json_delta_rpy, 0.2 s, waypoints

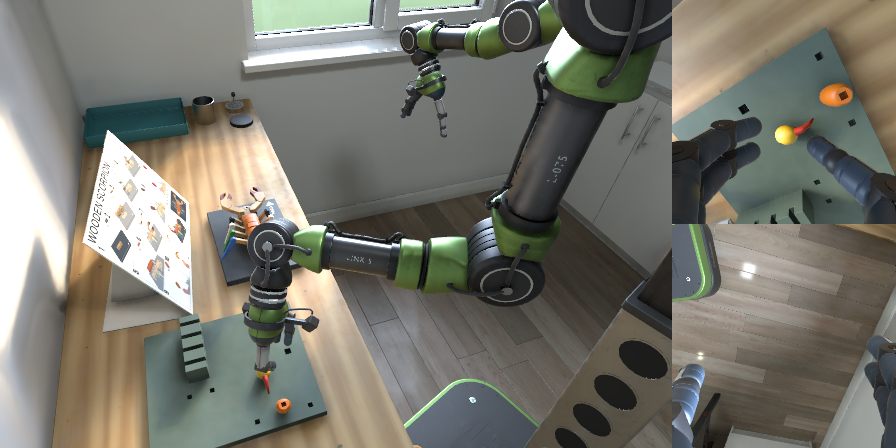R 646 -266 208, 0 0 -100, 100 0 0, 126, tips 0 -75 146, 12 74 147, -12 74 147. L 314 479 125, 3 -10 -99, -57 82 -10, 36, tips 0 27 145, 12 -26 146, -12 -26 147. Base. Camera -108 712 851, 57 -49 -66, -63 -77 3

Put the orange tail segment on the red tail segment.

{"right": {"position": {"x": 0.0, "y": 0.0, "z": -0.1}}, "left": {"position": {"x": -29.0, "y": 19.6, "z": -8.9}, "rotation": {"roll": 0.1, "pitch": -1.5, "yaw": -27.7}, "thumb": {"thumb_x": 0.0, "thumb_y": -0.6, "thumb_z": -0.7}, "index": {"index_x": 0.0, "index_y": 0.2, "index_z": -0.1}, "middle": {"middle_x": 0.0, "middle_y": 0.1, "middle_z": 0.1}}, "base": {"forward": -0.1, "left": 0.0, "turn_left": 0.0}}
